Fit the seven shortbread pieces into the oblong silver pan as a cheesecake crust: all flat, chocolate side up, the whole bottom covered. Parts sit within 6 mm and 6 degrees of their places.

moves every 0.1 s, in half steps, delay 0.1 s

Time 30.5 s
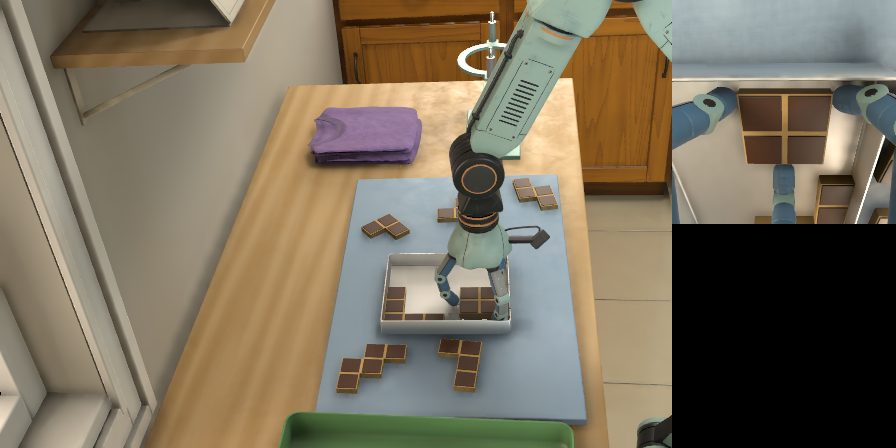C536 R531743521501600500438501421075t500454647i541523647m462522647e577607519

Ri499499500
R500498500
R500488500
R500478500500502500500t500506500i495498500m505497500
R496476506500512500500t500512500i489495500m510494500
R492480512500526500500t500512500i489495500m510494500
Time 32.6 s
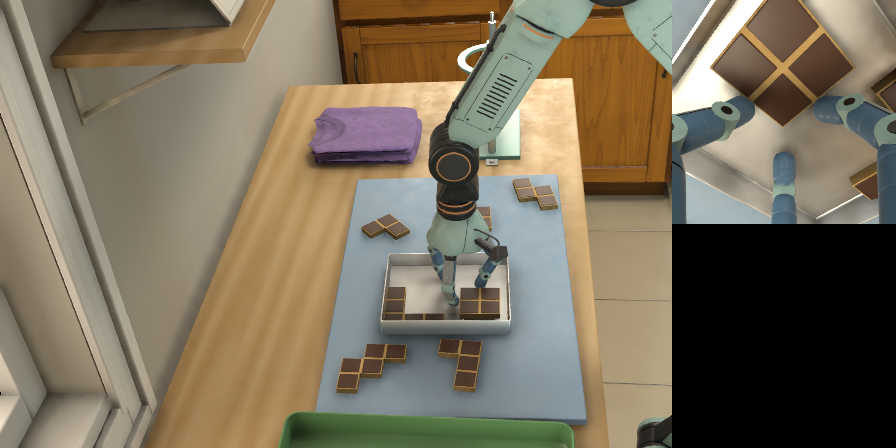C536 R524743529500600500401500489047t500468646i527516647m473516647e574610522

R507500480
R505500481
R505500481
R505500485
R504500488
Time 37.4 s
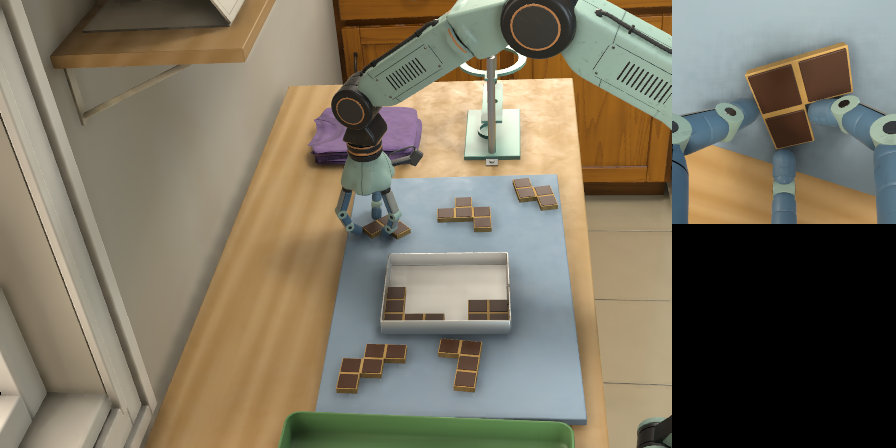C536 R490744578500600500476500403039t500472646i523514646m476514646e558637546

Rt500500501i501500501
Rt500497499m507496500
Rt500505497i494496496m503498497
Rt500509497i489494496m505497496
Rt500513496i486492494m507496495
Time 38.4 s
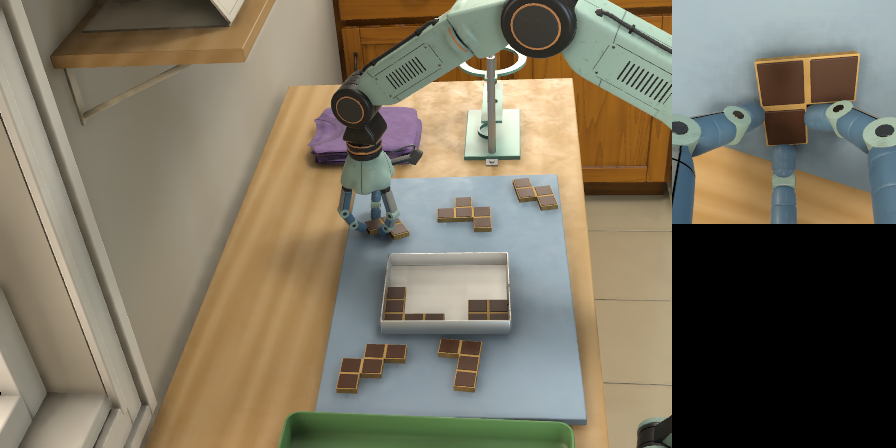C536 R490743578500600500476500403028t500476646i519514646m483509645e558636546

R502470499
R500466500m507498497
R500474500
R500488500
hold
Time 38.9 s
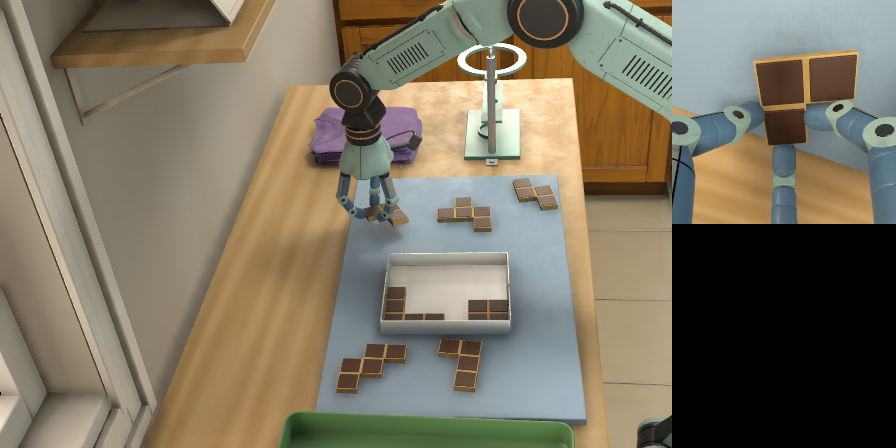C536 R490736578500600500476500403028t500476646i519513646m484510645e560633545

hold
R507494484502488499500
R512490465502476499500
R520486447502462499500
R526486434504452499500
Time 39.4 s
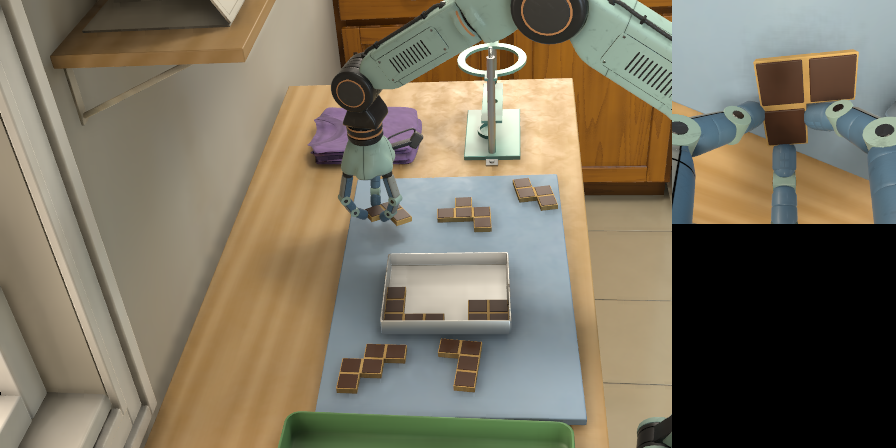C536 R492734574500600501485501401028t500476646i520513646m484510645e561630543

R531486419504444499500t500510496i490490495m506498498
R534490410504436499500
R536498409506434498500
R535504412505434496500
R530510422504444494500
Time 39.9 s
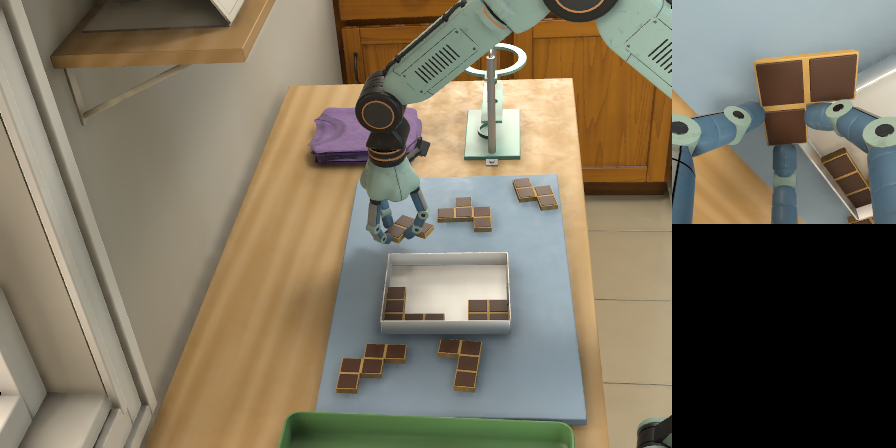C536 R500732553499600505538505408028t500476646i520513646m484510645e568617531

R524516435503452497500
R518518452501464497500
R513514467501476497500
R507508484499488498500
R502502495
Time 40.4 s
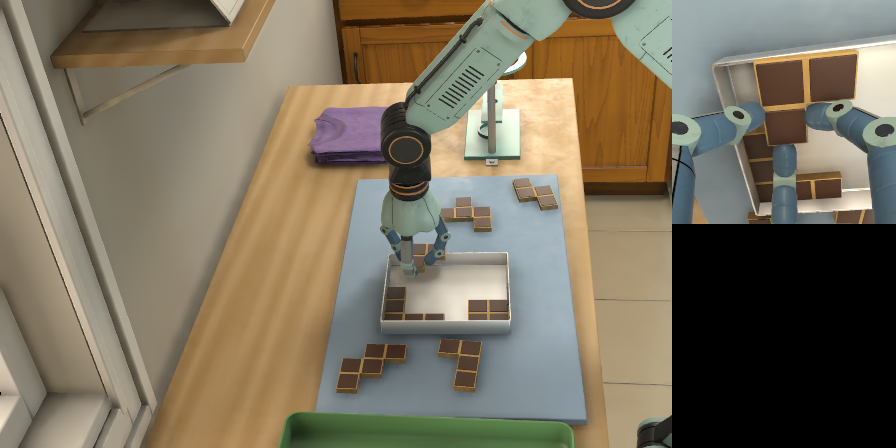C536 R506736537500600508572506431028t500476646i520513646m484510645e570614523

hold
R500500500
R500502500
R500510500499500498500t499510496i489489494m506499498
R500518500497502497500
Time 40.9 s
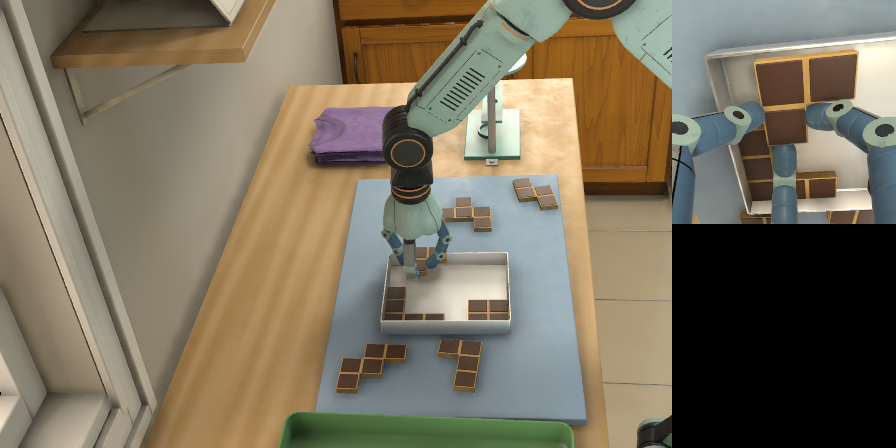C536 R507736536500600507573505432028t500476646i520513646m484510645e570614523

R500524500
R501526502
R501524502
R500516500
R500508500
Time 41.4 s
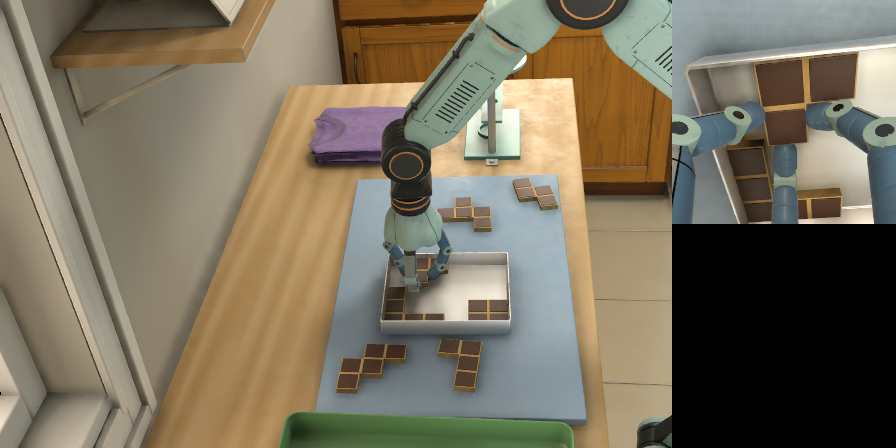C536 R507742537501600506572503431028t500477646i520513646m484511645e566617524

Rt499507497i492492496m504499499
Rt500502499i497497499m501499500
Rt500499500i501500500m499501500
Rt500497500i503501500m497502500
Rt500495500i504502500m496503500
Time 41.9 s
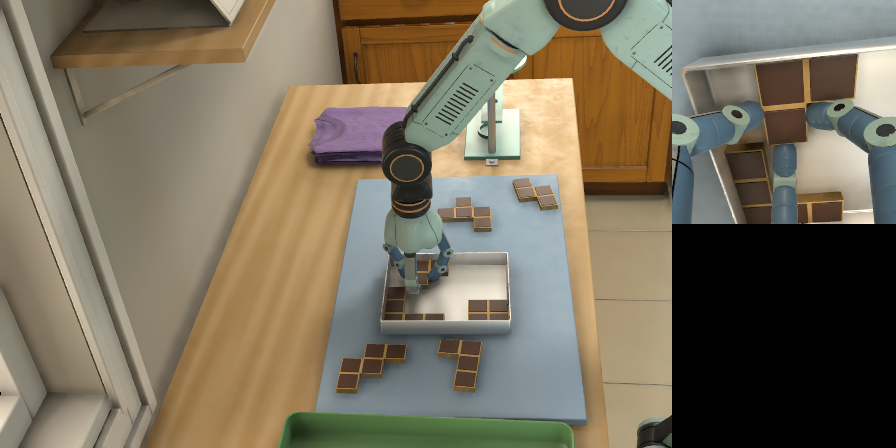C536 R507743537501600506572503431031t500475646i521514647m483511645e566618524

hold
Rt500498500i503501500m496502500
Rt500499500m496502501
Rm496501501
R499502498
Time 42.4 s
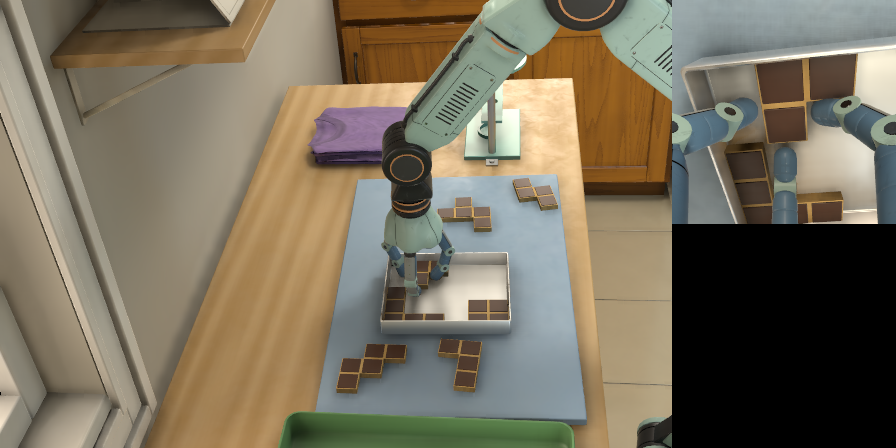C536 R507743537501600506572503431041t500471646i525516647m477514646e566618524

R500502494i501499500m498501500
hold
R499498498m497501501
R500484500
R506470498500502500500
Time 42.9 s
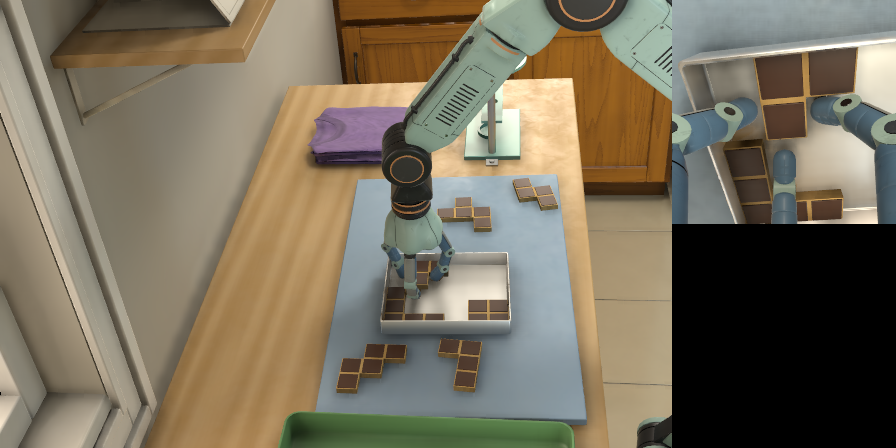C536 R507742536501600506572503431043t500470646i526515647m474515647e566617524

R526474490496516501500
R548486479493528503500
R553500477493532503500
R548512479494528500500
R528522489496518500500
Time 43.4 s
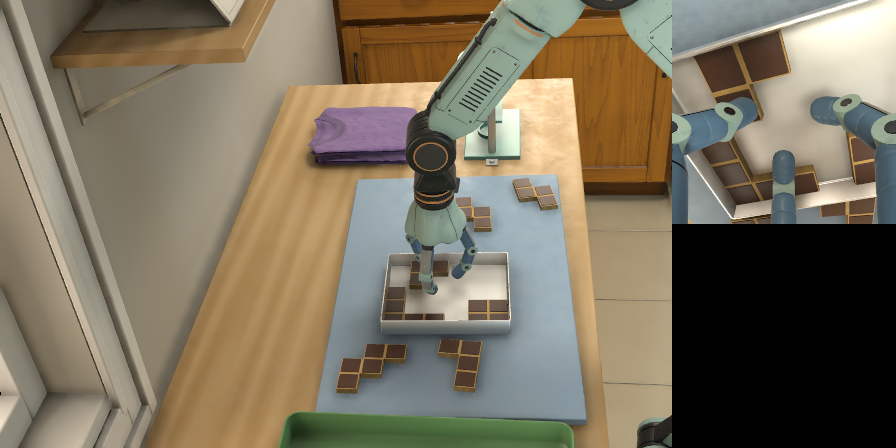C536 R517739532500600502557501418043t500470646i526515647m474515647e573611523

R507526497
R494518500
R485506501
R482500503
R481500505
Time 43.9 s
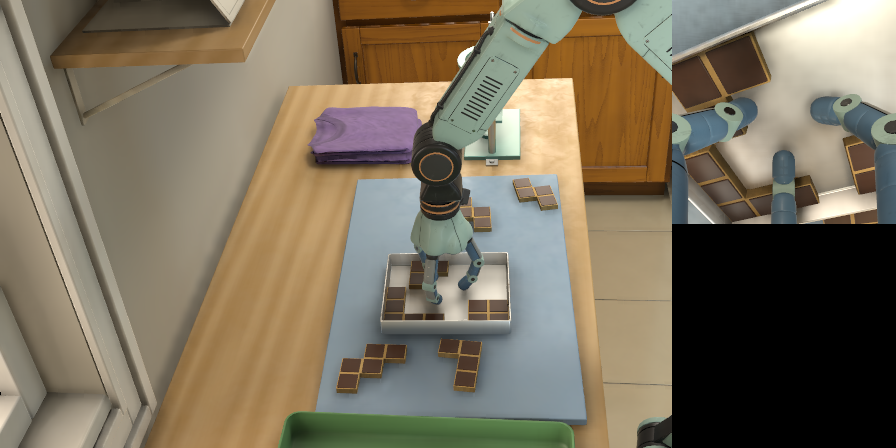C536 R517743531500600500553500415043t500470646i526515647m474515647e571612523

R476500505
R478500504
R480500503
R482500505
R484500504
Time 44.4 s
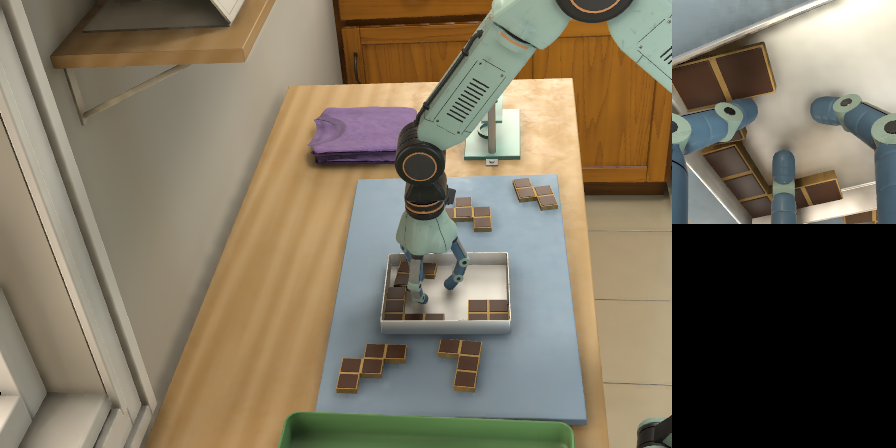C536 R511743532500600500553500415043t500471646i526515647m474515647e568615524

R488500502
R490500502
R492500501
hold
hold
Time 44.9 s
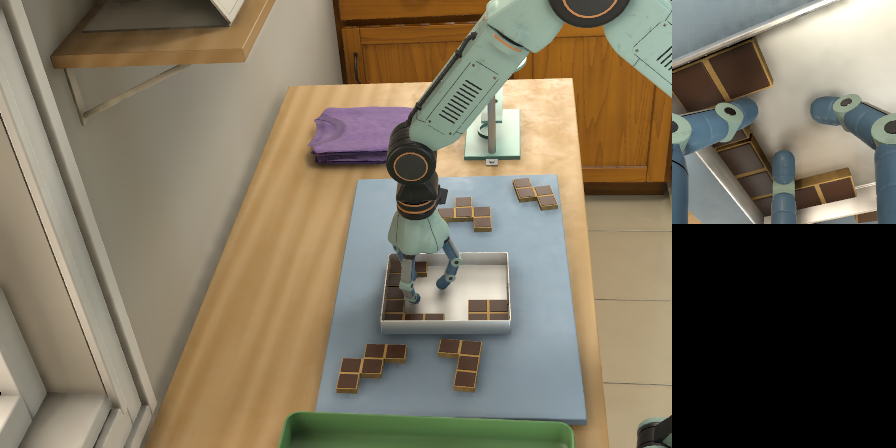C536 R509743533500600500553500415043t500471646i526515647m474515647e567616524

hold
Rt500498501
R504500499
R510500498
R512488498
R506470500
R500454489500498500500i501501500
